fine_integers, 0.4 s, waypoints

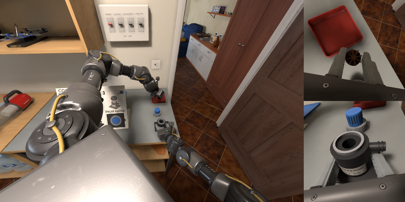R 475 342 23, 41 83 -37, 89 -45 0, 57. L 619 496 110, 56 8 -83, 15 -99 0, 31. Base. Head 46 42. Camera 108 61 665, 52 53 -67, 71 -70 0
47452,34160,2284,-18744,-11537,-12662,5667,61935,49630,10991,-29542,-2292,-9109,3062,0,0,0,7957,7367

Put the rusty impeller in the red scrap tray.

47459,34198,2265,-18757,-11568,-12615,4722,67627,55607,10003,-29897,-323,-9470,2470,4,-1,-6,7937,7366
